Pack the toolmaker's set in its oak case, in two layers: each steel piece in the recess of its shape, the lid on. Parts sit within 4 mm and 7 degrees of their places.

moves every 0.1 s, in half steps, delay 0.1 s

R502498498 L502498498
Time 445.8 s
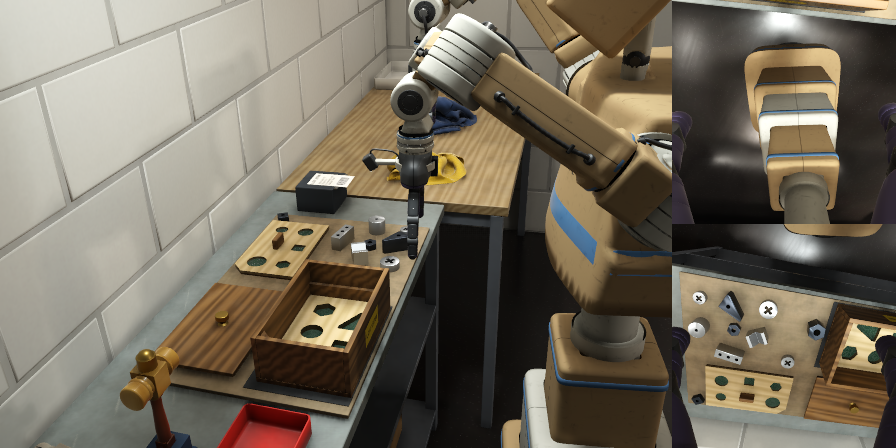C527 R541616576500600500482500402126t500426646i500574647e586538608 L527637511500600500518500598126t500575646i500426647e538553459

B500500503
B500500512
B501500523
B502500535
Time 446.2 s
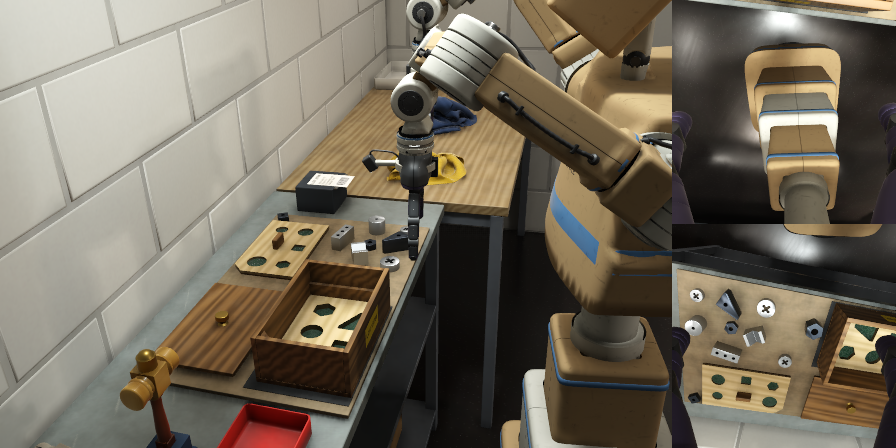C527 R538616574500600499485499401126t500426646i500574647e583538608 L527637509500600500515500599126t500575646i500426647e540553456

R502496496 B502500546
L502498496 B502499555
B502499565
B502500572
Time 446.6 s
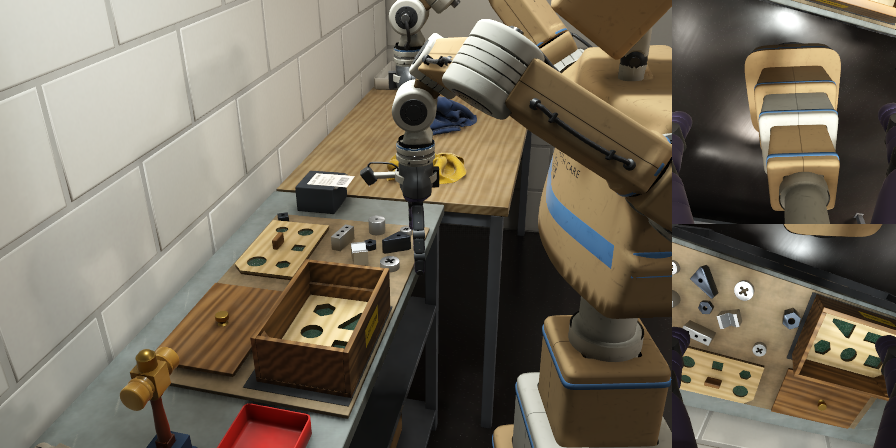C527 R527616562500600500501500400126t500426646i500574647e566538602 L526637495500600500499500600126t500575646i500426647e547553446

B503500577
B503500579
B503500582
B503500579
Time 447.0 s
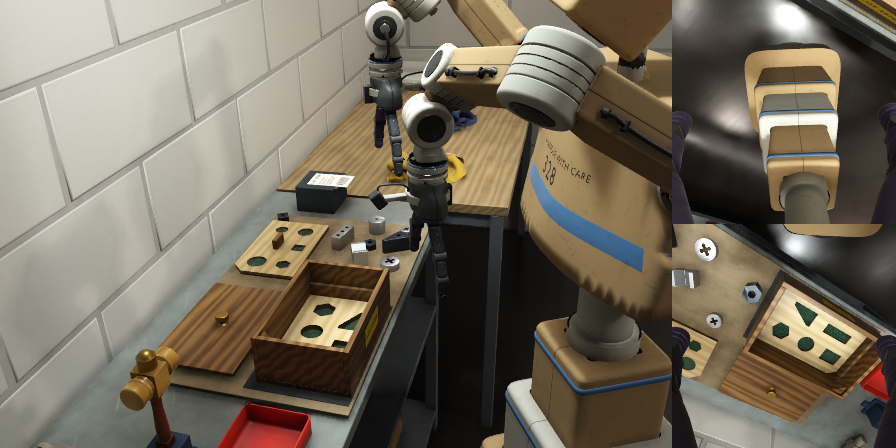C527 R515616541501600500524500403126t500426646i500574647e544538589 L529637476500600500476500597126t500575646i500426647e561553432

B503499579
B503499573
B502500567
B502500559
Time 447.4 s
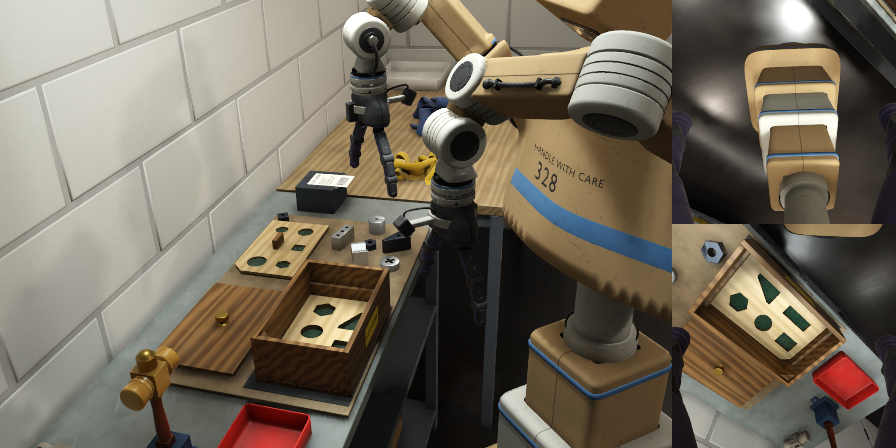C527 R509616519501600500544500410126t500426646i500574647e527538572 L536637459500600500456500590126t500575646i500426647e577553423

B502500552
B502500541
B501500530
B500499518
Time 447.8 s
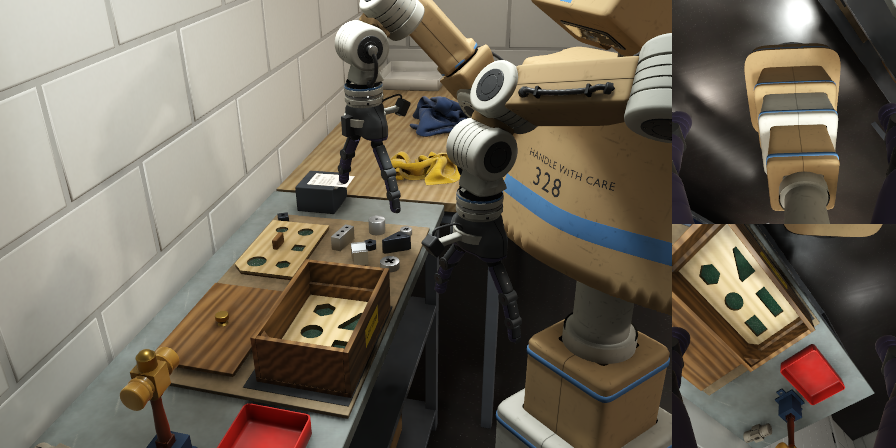C527 R507616506501600500555500417126t500426646i500574647e518538561 L542637449500600500445500583126t500575646i500426647e587553419

hold
hold
hold
hold
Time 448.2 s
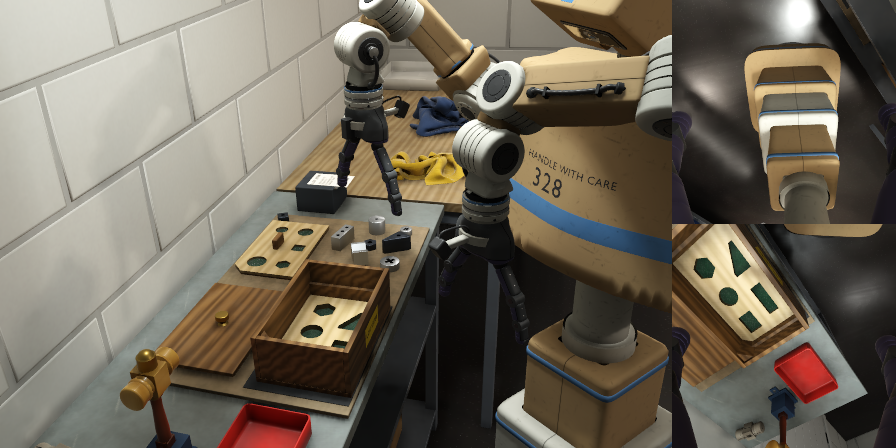C527 R507616505500600500556500417126t500426646i500574647e517538560 L543637449500600500444500583126t500575646i500426647e588553419

hold
hold
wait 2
R506500500500498498500
R508506497498496494500
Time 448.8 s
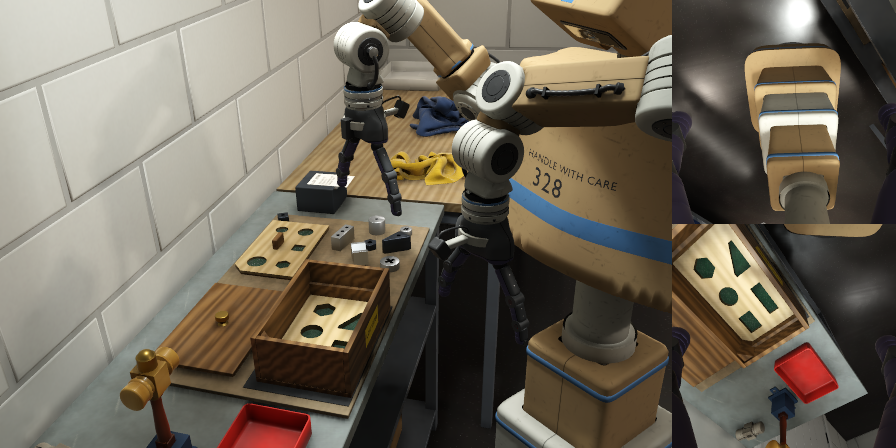C527 R507616505501600500556500417126t500426646i500574647e517538560 L543637449500600500444500583126t500575646i500426647e588553420

R512514493493494488500e474524506
R515520491489490483500e461538513
R518524493486486477500e453550521
R520528493482486475500e452560527
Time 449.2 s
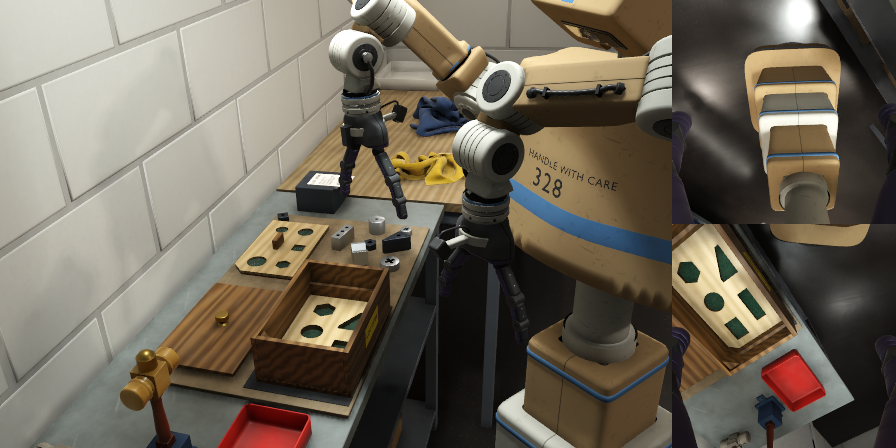C527 R509619504509600496560491420126t500426646i500574647e513542562 L543637449500600500444500583126t500575646i500426647e588553419

R520532495478486471500e448576535
R518534497474488468500e449588545
R512534503470490468500e456596557
R507534510466496470500e468602566
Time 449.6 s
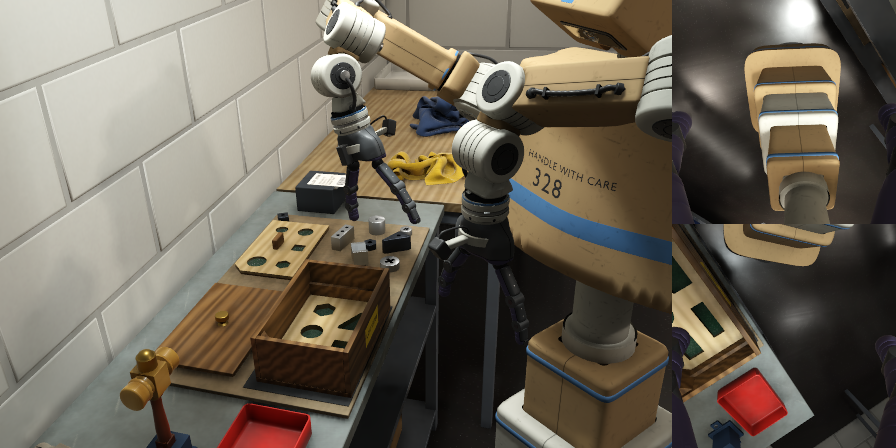C527 R513626502533592480562463431126t500426646i500574647e500562573 L543637449500600500444500583126t500575646i500426647e588553419

R497536520466500474500e481606575
R488538533466506478500e498604586
R479540547467512482500e516598597
R472542564471518488500e537584598
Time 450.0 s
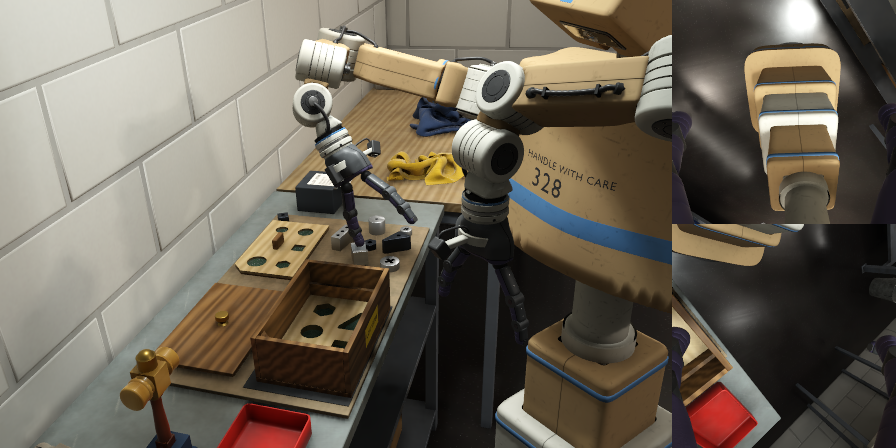C527 R512633506547580462554440441126t500426646i500574647e499579586 L543637449500600500444500583126t500575646i500426647e588553419

R467544580478524497500e557564600
R465546601484528505500e575542603
R466544617495528510500e582516593
R470538628503524516500e585494579
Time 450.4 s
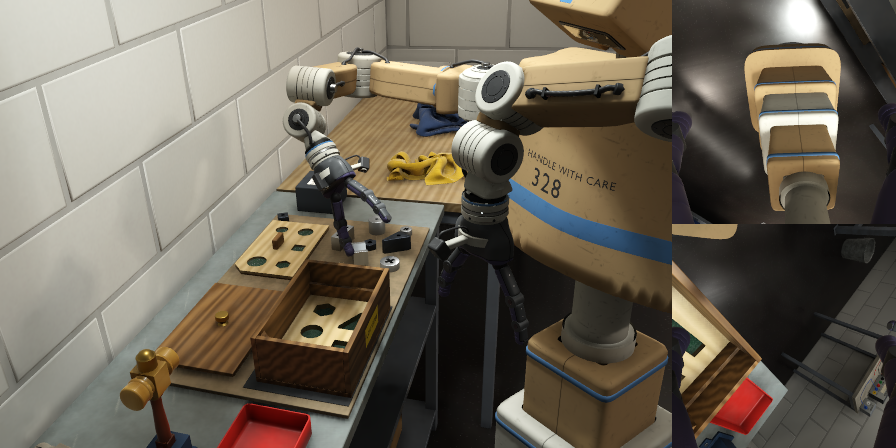C527 R503644525539570440542428445126t500426646i500574647e515593613 L543637449500600500444500583126t500575646i500426647e588553419

R477530636511522519500e587470566 Le496502504
R482520648522518523500e586446554
R488512653534514524500e576426535
R496502655540510523500e569422519
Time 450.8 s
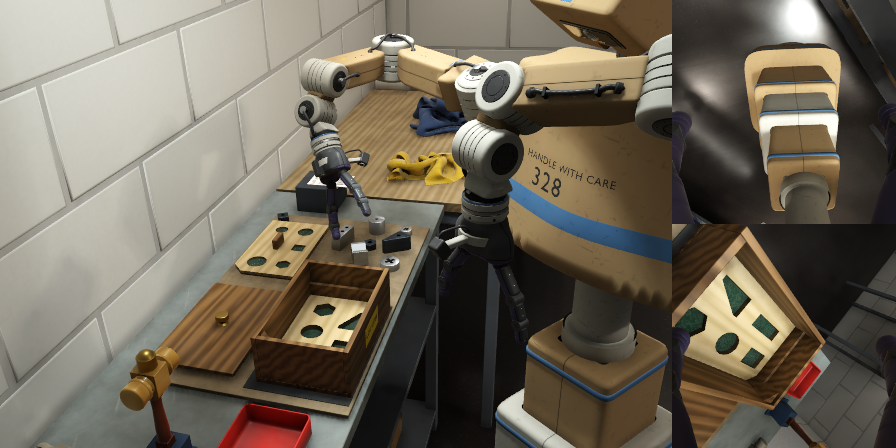C527 R497650555519580443543441432126t500426646i500574647e534583624 L543637449500600500444500583126t500575646i500426647e588553419

R504490652543504521500e563414506
R507478638545500517500e549412491
R508468626545496515500e539412479
R509462602541492511500e524424472
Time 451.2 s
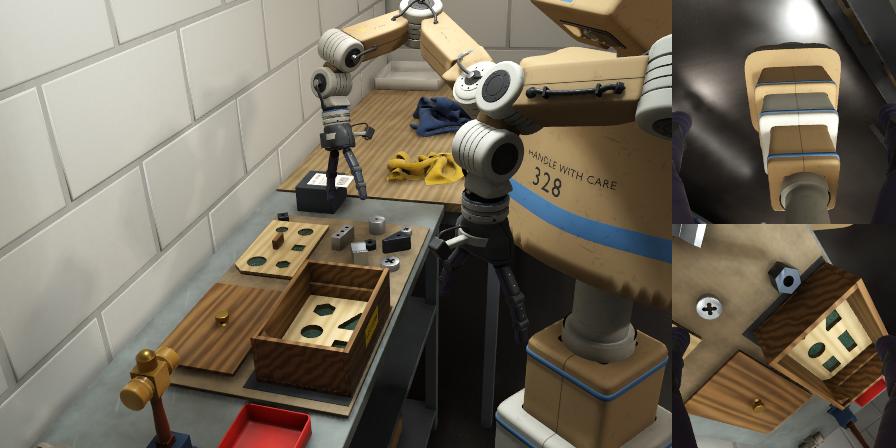C527 R497649584506594466547467418126t500426646i500574647e544569625 L543637449500600500444500583126t500575646i500426647e588553419

R506458586537492510500e518432469
R504460566530492506500e510446469
R505466548524494504500e504460474
R504474532518494503500e499472480
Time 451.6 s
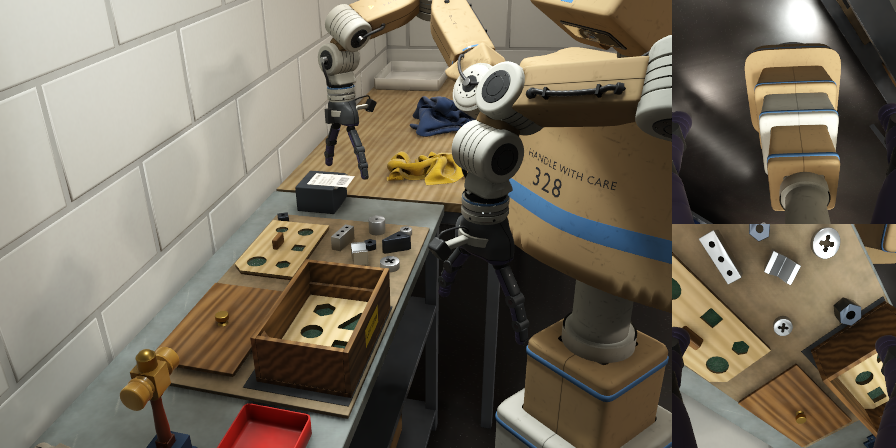C527 R498641604501600493554494416126t500426646i500574647e550552618 L543637449500600500444500583126t500575646i500426647e588553419

R503486516510496501500
R504494506
R504496502
hold
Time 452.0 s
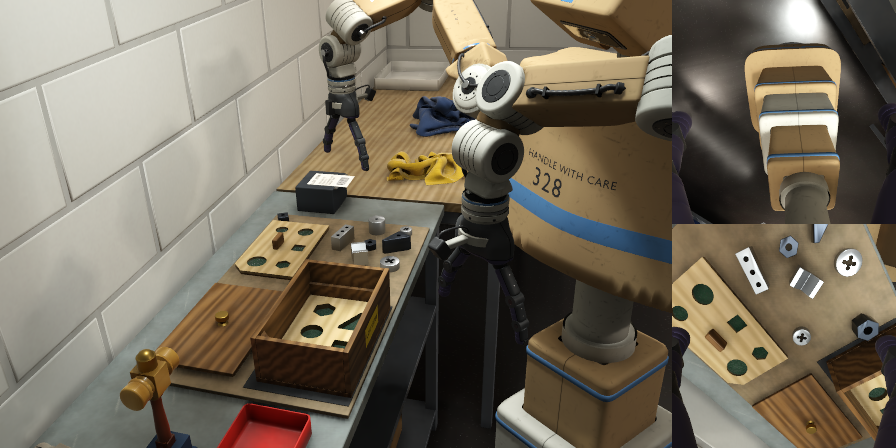C527 R498638608500600500556500417126t500426646i500574647e550550616 L543637449500600500444500583126t500575646i500426647e588553419

hold
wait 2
R506496498
R506494498
hold
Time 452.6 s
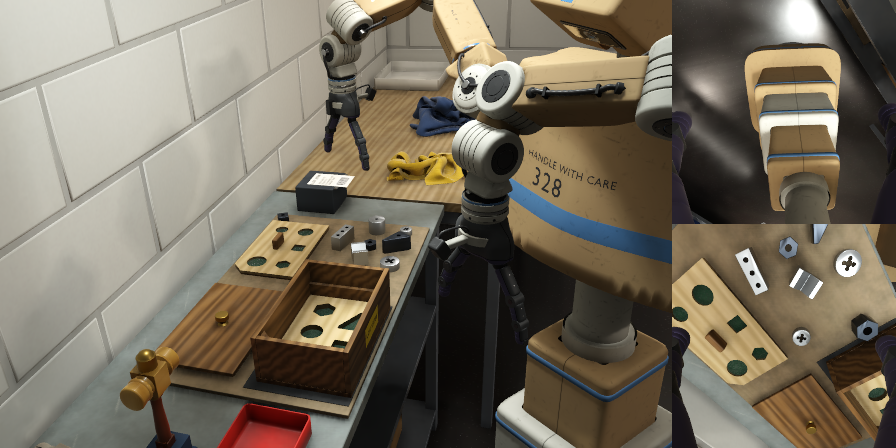C527 R498638607500600500556500417126t500426646i500574647e550550616 L543637449500600500444500583126t500575646i500426647e588553419

hold
hold
R504502500 L504502500
R504510500e494516500 L504512500e496518500
R504524498e494532500 L504526500e494536500
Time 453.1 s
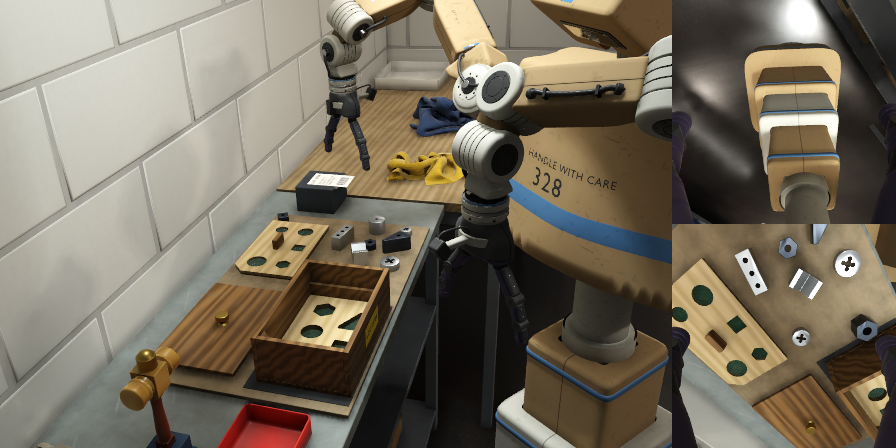C527 R498639608500600500556500417126t500426646i500574647e550551616 L543638449500600500444500583126t500575646i500426647e588554419

R502538498e494544500 L502538500e494548498
R502548500e492550503 L502548500e490556497
R504550500e492550503 L504550500e492556497
R504544500e494546500 L504546500e494550498
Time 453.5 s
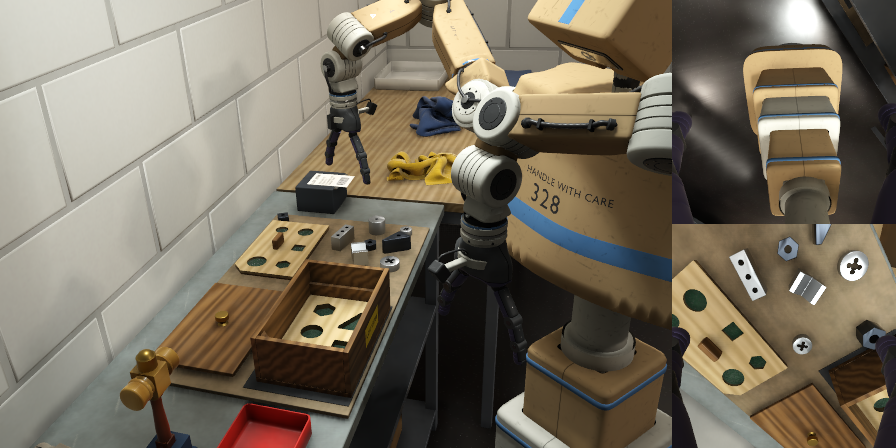C527 R498649607500600500556500417126t500426646i500574647e550561617 L543648449500600500444500583126t500575646i500426647e586565418

R504538500e494544498 L504540498e496546500
R504536500e494542498 L504536498e496546500
R504536498e494542498 L504536500e494546500
R504538498e494542498 L502540500e494546500
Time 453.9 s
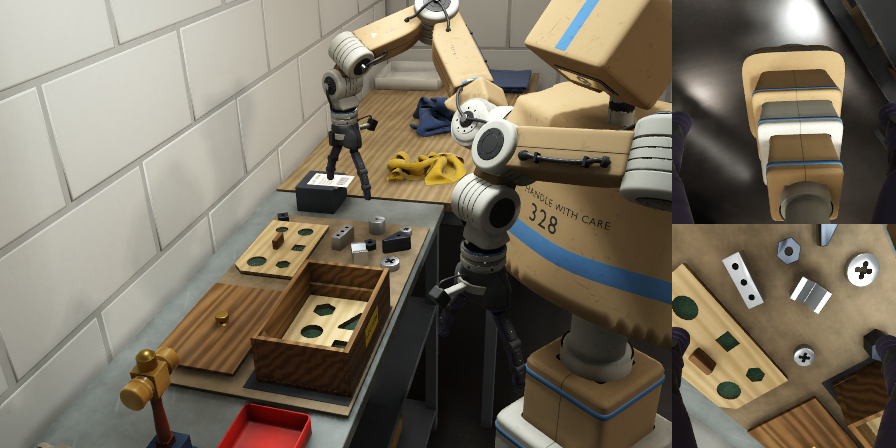C527 R498658607500600500556500417126t500426646i500574647e550570617 L543657449500600500444500583126t500575646i500426647e586575417

R502538500e494544498 L502540500e494546500
R502536500e494542498 L504536500e494544500
R504536500e496542498 L504536500e494546498
R504528500e498538496 L504528500e496542500
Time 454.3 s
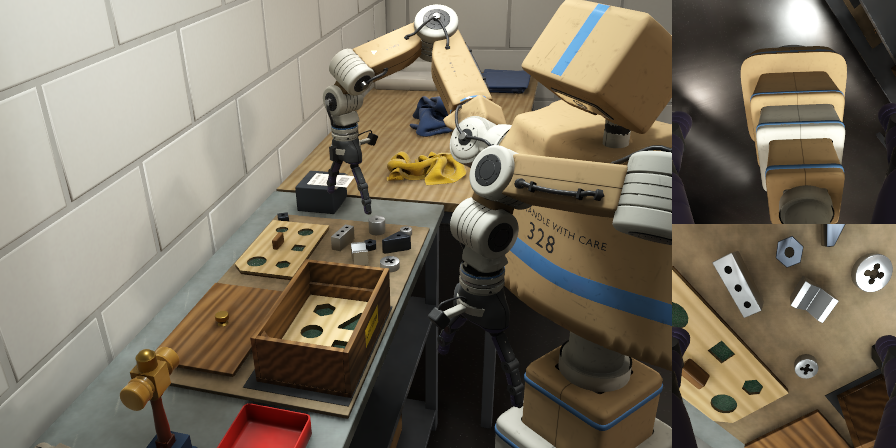C527 R498667607500600500556500417126t500426646i500574647e550578617 L543666449500600500444500583126t500575646i500426647e585584416

R504514500e500528494 L504516500e498532502
hold
hold
hold
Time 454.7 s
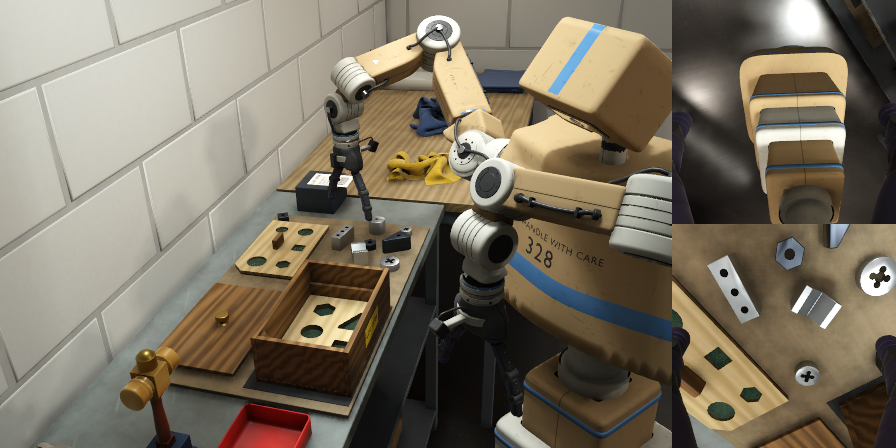C527 R498668607500600500556500417126t500426646i500574647e551582616 L543668449500600500444500583126t500575646i500426647e585588416

hold
hold
R504500498t500512500i500488500
R504500498498502502500
R504502498t500511500i500489500
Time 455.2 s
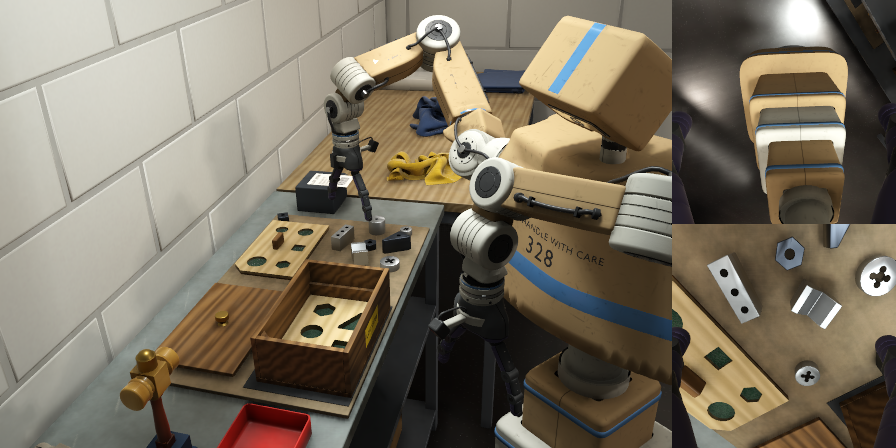C527 R498669607500600500556500417126t500428646i500572647e551582616 L543668449500600500444500583126t500575646i500426647e585588416

R506502496496504504500t500507499i500490499
R506504494494504506500t500506500i500489500
R508506493494506506500t500506500i500489500
R508508493494506506500t500506500i500488500
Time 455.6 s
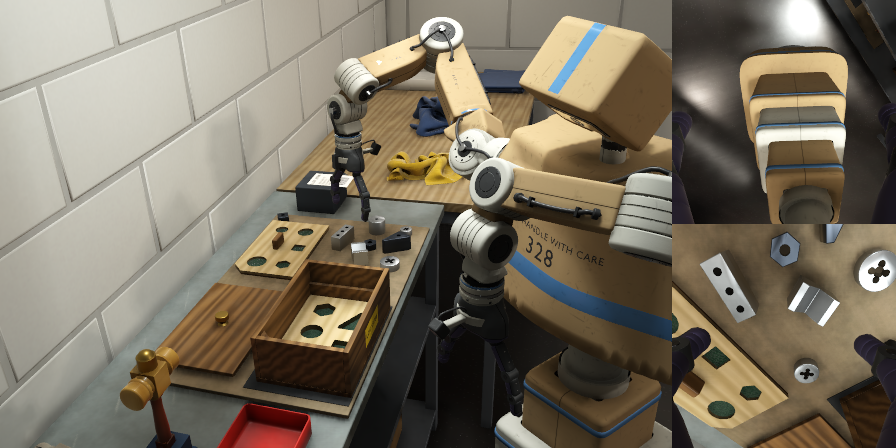C527 R499670606496600496553499415096t500442646i500554647e554584618 L543668449500600500444500583126t500575646i500426647e585588416

R508508493492508507500t500507500i500489500
R508508493491508509500t500507500i500489500
R509508491491506509500t500508500i500495500
R509508491491508509500t500508500i500496500
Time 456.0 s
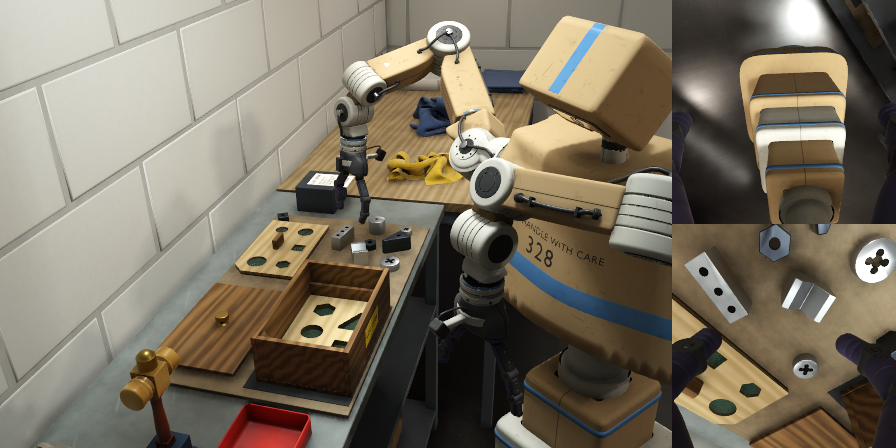C527 R500673605491599491549497413075t500450646i500542647e559587621 L543668449500600500444500583126t500575646i500426647e585588416

R509510491490508507500t500508500
R507510491490508507500t500499500i500494499
R507510491491508509500t500512498i500476495
R509510491491508509500t500505499i500492499
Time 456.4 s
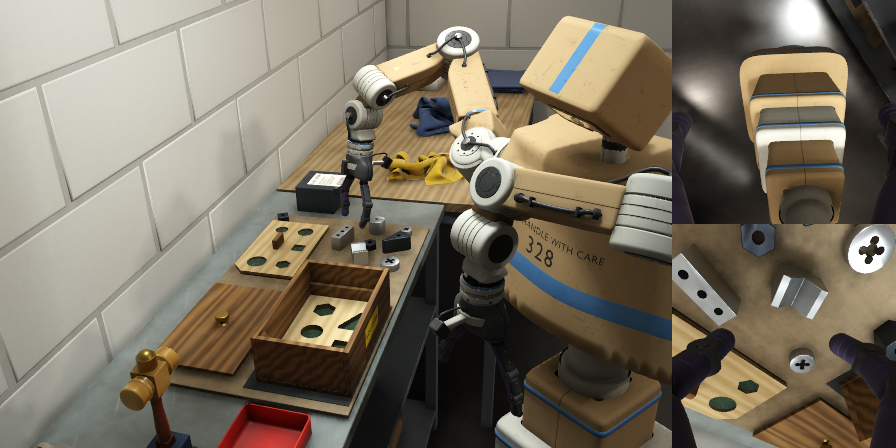C527 R501675603485598485544493410065t500456646i500538646e564591623 L543668449500600500444500583126t500575646i500426647e585588416

R509508491490506507500t500520497i500479495
R507508491490506507500t500497501i500513502
R507508491490506507500
R508508493492506507500i500517503
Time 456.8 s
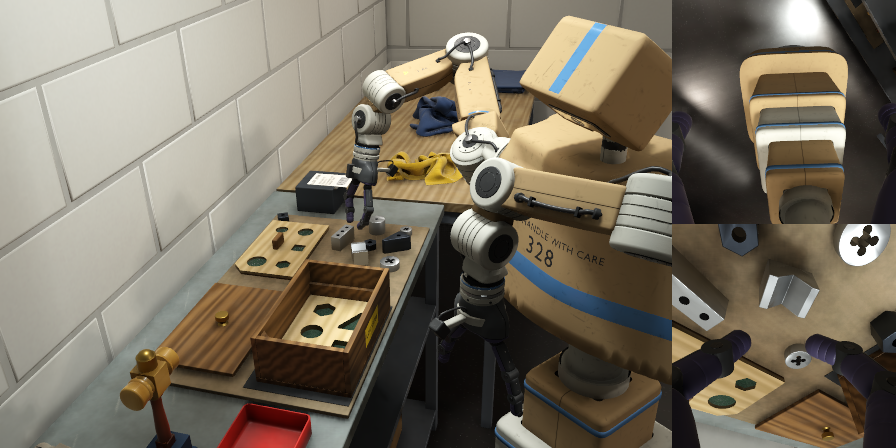C527 R502678601479596479540489409042t500467645i500526645e570595625 L543668449500600500444500583126t500575646i500426647e585588416

R508506493492506505500
R508504493494504504500t500499500
R506504496494504504500
R506502498
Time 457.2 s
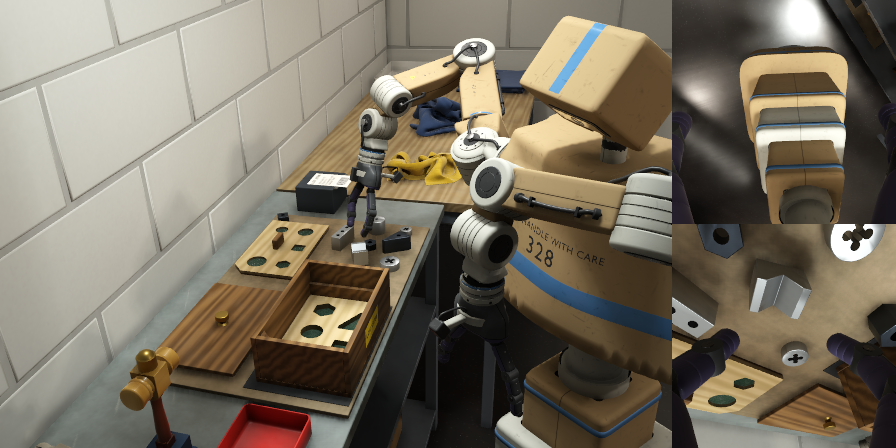C527 R502679600475594476537486408061t500460646i500538647e572597625 L543668449500600500444500583126t500575646i500426647e585588416

R504500498498502502500
hold
hold
hold
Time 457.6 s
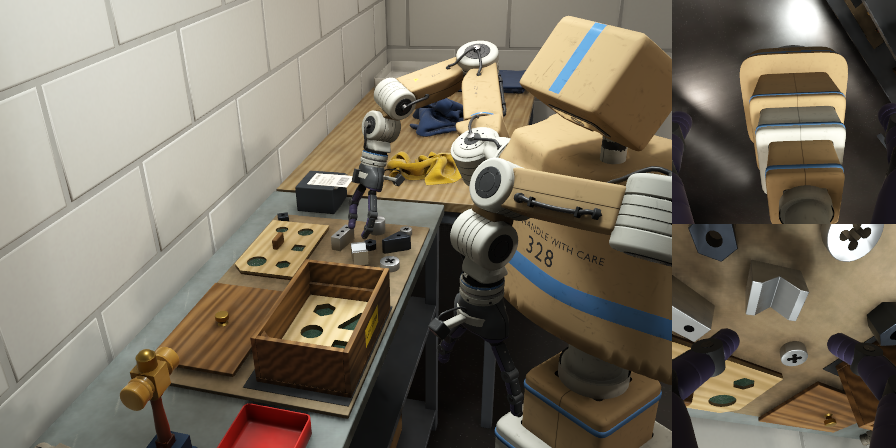C527 R503680599474593474536485408062t500460646i500539647e574598626 L543668449500600500444500583126t500575646i500426647e585588416

R502512500
R502528500
R504544498498500500500
R504552500
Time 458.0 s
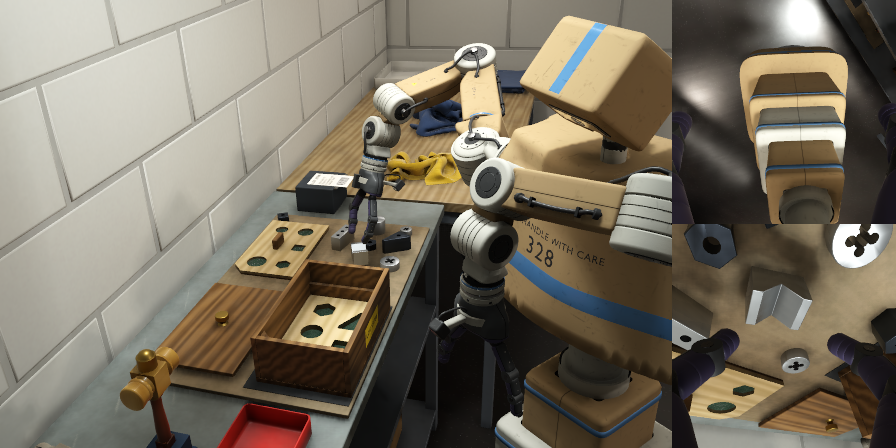C527 R503686599474593474536484408062t500460646i500539647e573601627 L543668449500600500444500583126t500575646i500426647e585588416

R502544500
R502530500t500506500i500494500
R504514500t500512500i500488500
Rt500512500i500488500
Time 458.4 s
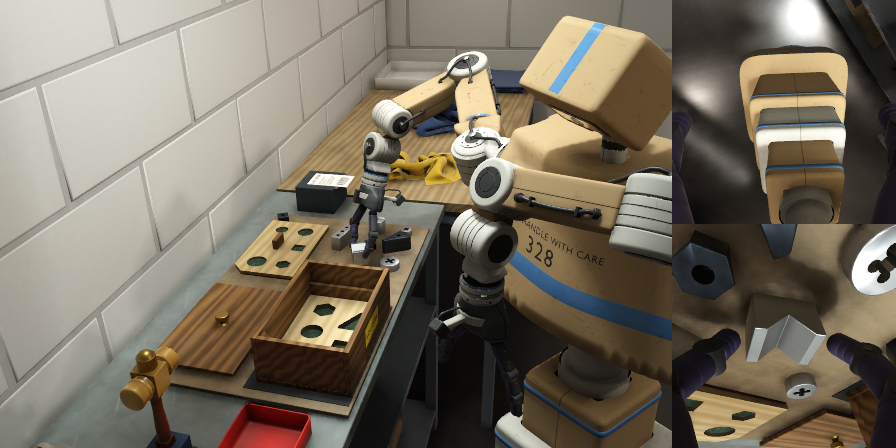C527 R503694599474593473536484408053t500465646i500535647e571604628 L543668449500600500444500583126t500575646i500426647e585588416

Rt500509498i500487497
Rt500520494i500471490
Rt500532486i500454477
Rt500535485i500451474
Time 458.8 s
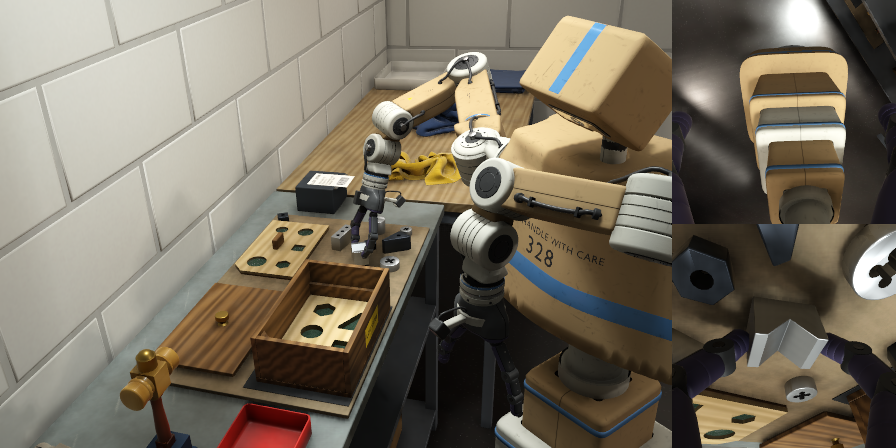C527 R503694599474593474536484408044t500470646i500530646e571605628 L543668449500600500444500583126t500575646i500426647e585588416

Rt500537484i500450473
hold
Rt500536484
R502496500
hold
R500494500
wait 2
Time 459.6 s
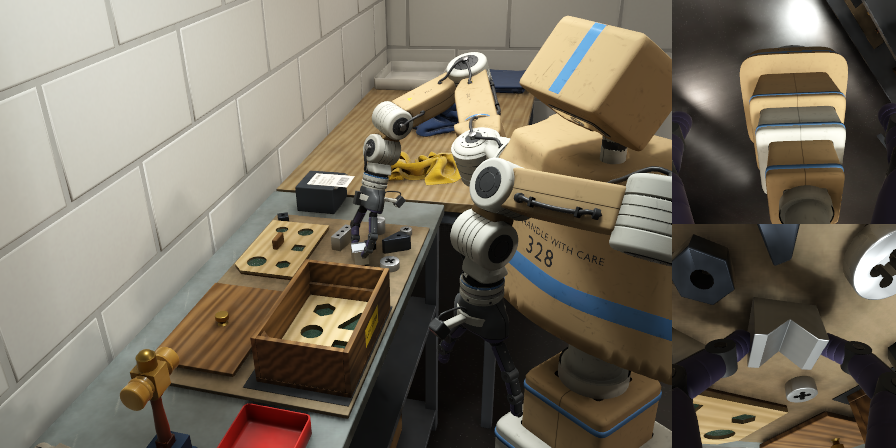C527 R503694599474593474536484408043t500471645i500530646e570605628 L543668449500600500444500583126t500575646i500426647e585588416

hold
R504476500
R504452500
R500422494e513470489
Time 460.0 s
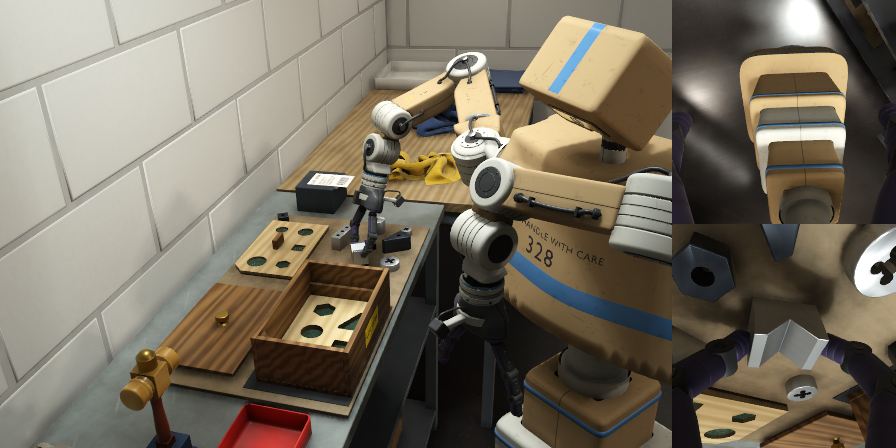C527 R503691599474593474536484408043t500471645i500530646e572602627 L543668449500600500444500583126t500575646i500426647e585588416

R491400487500502500500e507466487
R470404466500506500500e477464489
R450420443500508500500
R437446424500510500500
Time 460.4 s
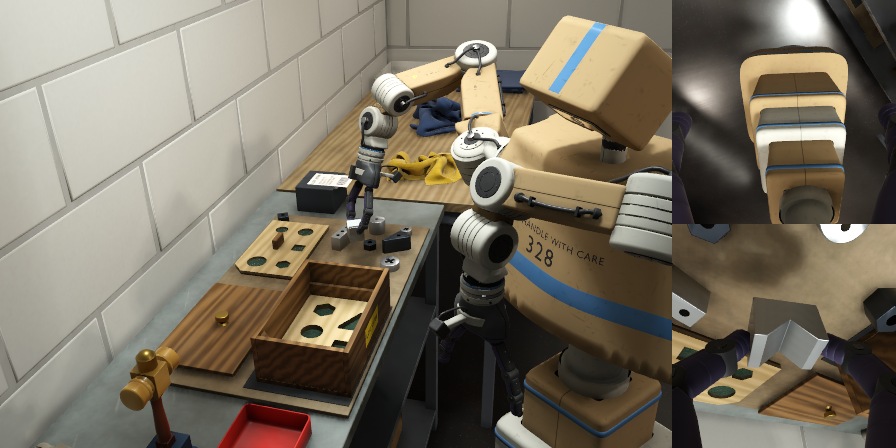C527 R500675596473593475534485407043t500471645i500530646e571597625 L543668449500600500444500583126t500575646i500426647e585588416

R432460412500512500500
R434470406500514500500
R438474404498514502500
R443478402498514502500
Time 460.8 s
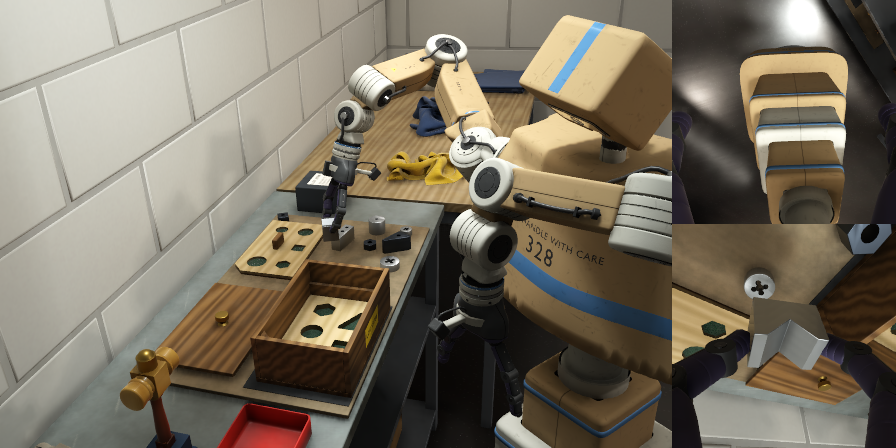C527 R484666577472594479525485404043t500471645i500530646e546593622 L543668449500600500444500583126t500575646i500426647e585588416

R449478397498514502500
R455478395498514502500e401478434
R461478392498516502500e422446415
R471476388498514502500
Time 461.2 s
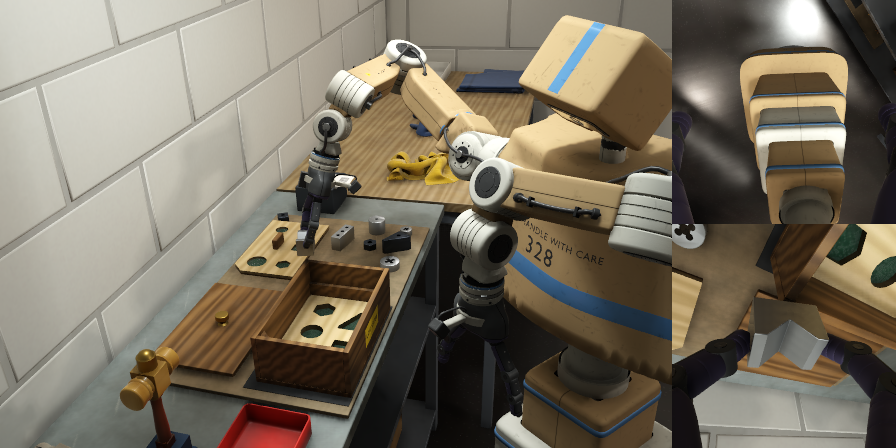C527 R473664556470594482514485402043t500471645i500530646e525587608 L543668449500600500444500583126t500575646i500426647e585588416

R478476383498514502500
R488476383498514502500
R494478380498514502500e462462384
R504482381498514504500e459486392
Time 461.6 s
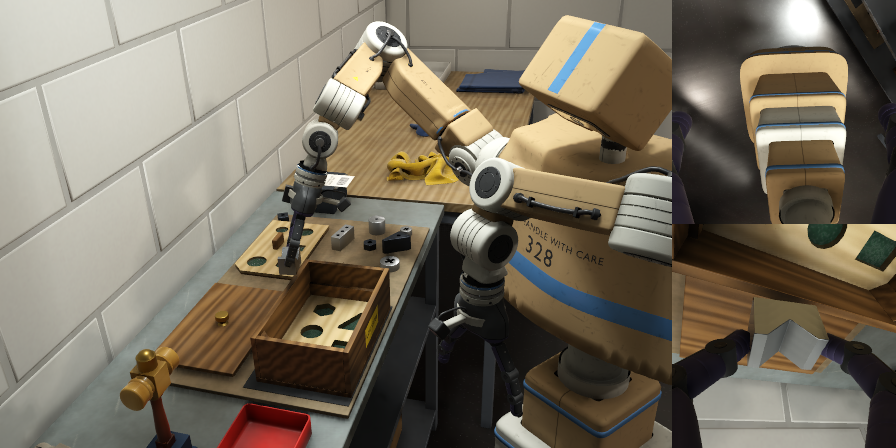C527 R468660532468594486502486401043t500471645i500530646e516575584 L543668449500600500444500583126t500575646i500426647e585588416

R512494385498514502500e455506399
R519520395498512502500e452526405
R522550408498510502500e446546413
R516576445e442568444
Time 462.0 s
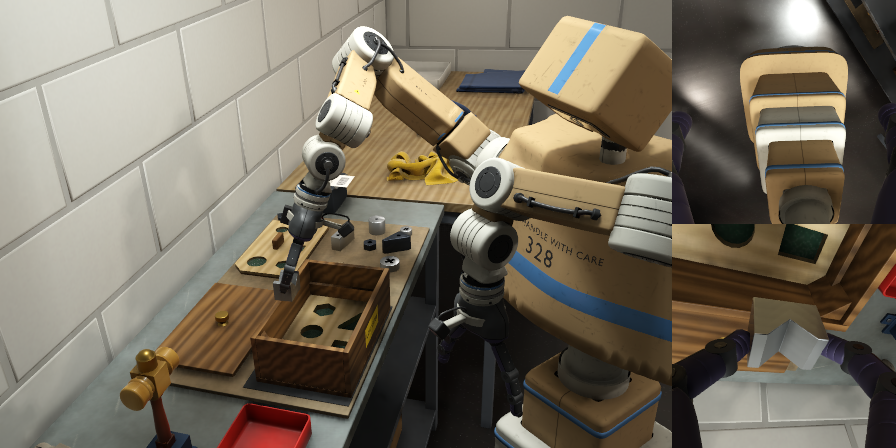C527 R470663509465593489492486401043t500471645i500530646e506580564 L543668449500600500444500583126t500575646i500426647e585588416

R509588479e450574473
R504582498498500500500
R504556502
R504526500
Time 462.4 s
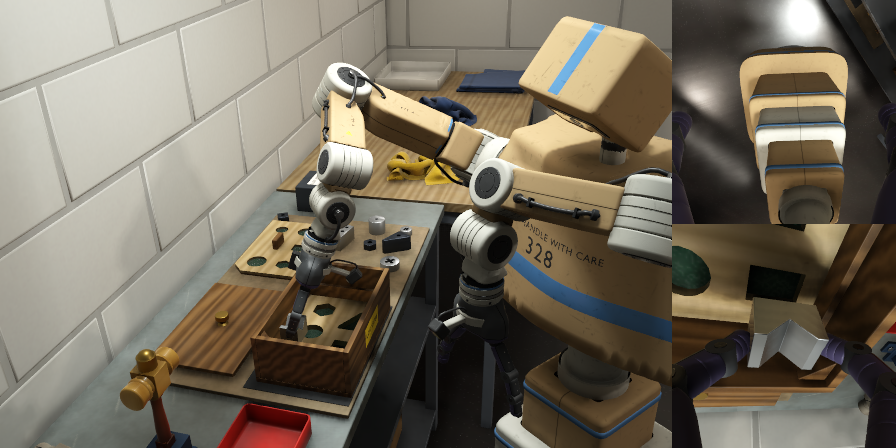C527 R471680504465593489491485402043t500471645i500530646e499591560 L543668449500600500444500583126t500575646i500426647e585588416

hold
hold
hold
R504506500
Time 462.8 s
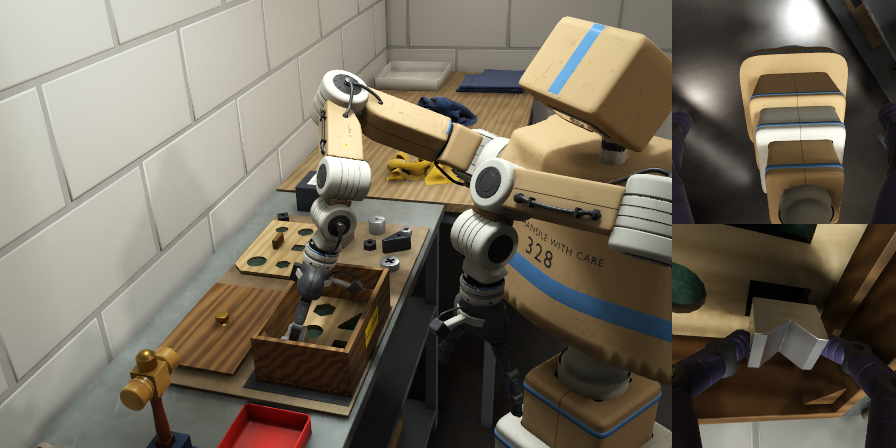C527 R471684504465593489491485402043t500471645i500530646e498593559 L543668449500600500444500583126t500575646i500426647e585588416

R506518500
R506520502
R504518502
R504516502
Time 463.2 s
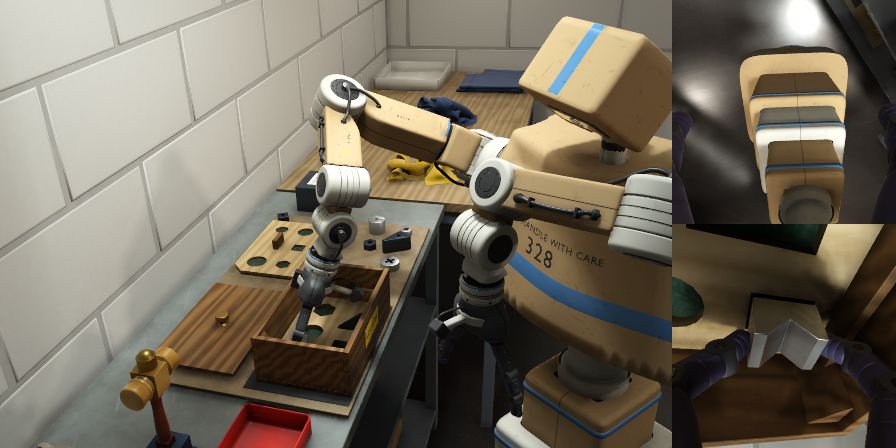C527 R471688504465593489491485402043t500471645i500530646e497594558 L543668449500600500444500583126t500575646i500426647e585588416

R504514500
R504506500
hold
hold
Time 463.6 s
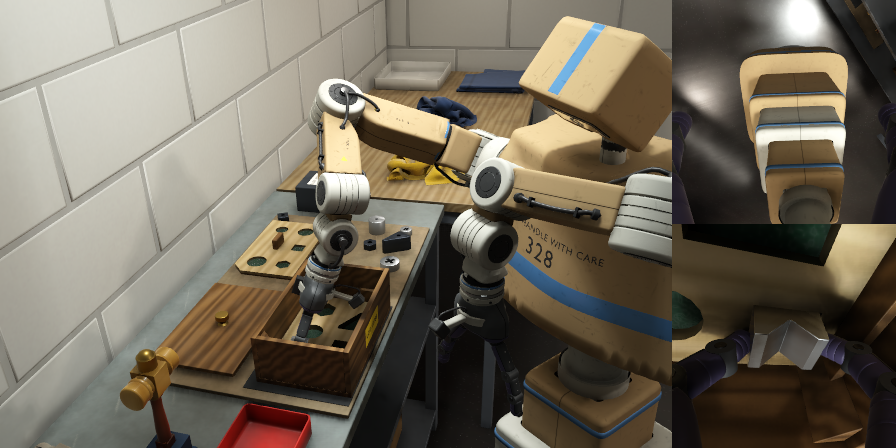C527 R472691504465593489491485402043t500471645i500530646e496596557 L543668449500600500444500583126t500575646i500426647e585588416

Rt500519494i500471491
Rt500499500i500499500
Rt500498500i500502500
R502494500t500496500i500503500
R504480506500498500500t500496500i500503499
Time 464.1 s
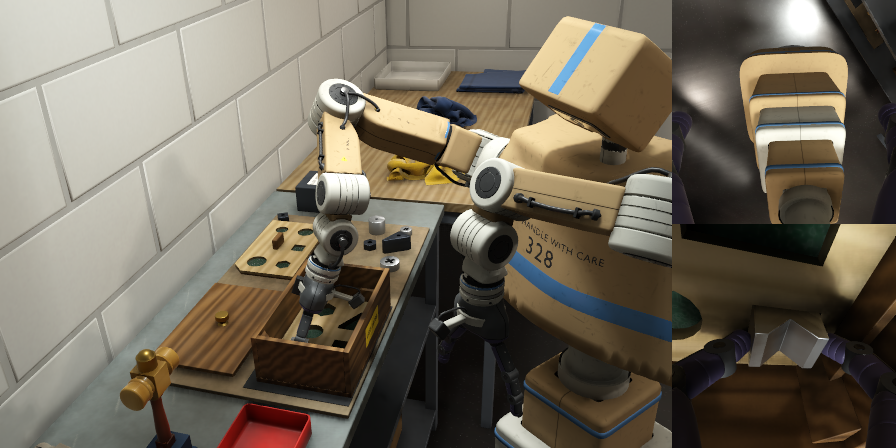C527 R472691504465593489491485402047t500469645i500532647e496596557 L543668449500600500444500583126t500575646i500426647e585588416

R507462514502494498500t500499500i500500499
R514450535506484494500i500499500
R522446557509474489500
R527452570511470487500t500500501
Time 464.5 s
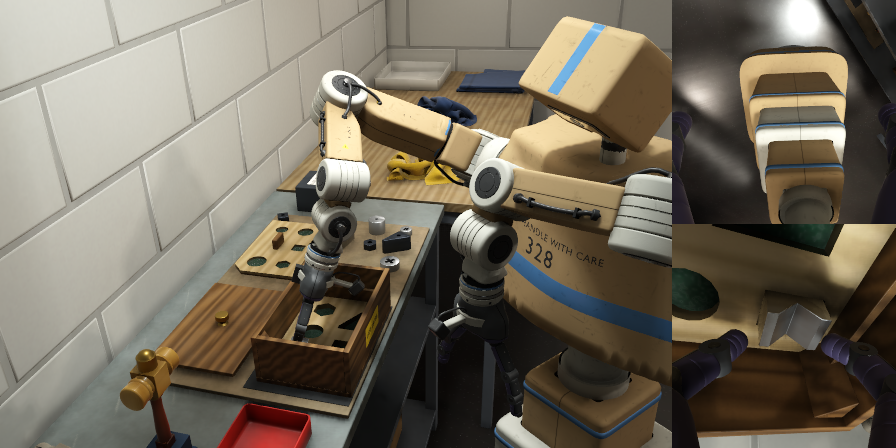C527 R473683509469594489498488401050t500467645i500533646e499591567 L543668449500600500444500583126t500575646i500426647e585588416

R529460574511466487500t500499501e519498579
R533466576511466487500e519506579
R537468578511466485500e525504575
R541468579509466485500i500501500e535494570
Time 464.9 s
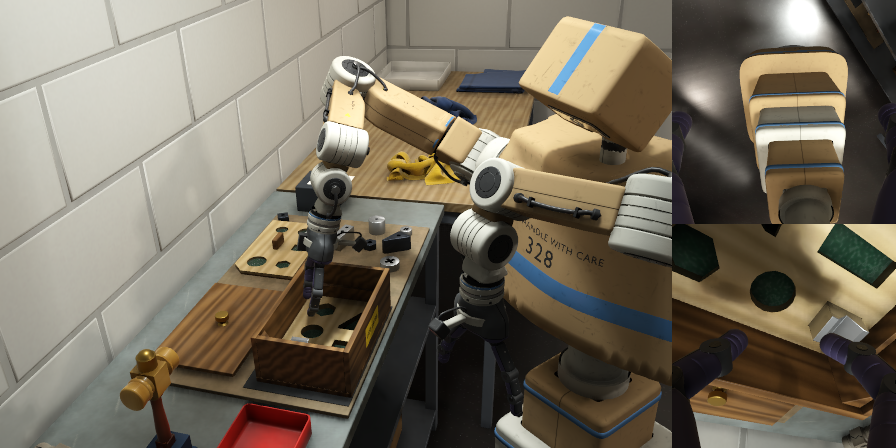C527 R479676523478597489519493402050t500466646i500533646e503591581 L543668449500600500444500583126t500575646i500426647e585588416

R545470579509466485500e544484565
R549472581507464486500e552482561
R552474583507464486500e554486561
R556480585505464484500e556492556
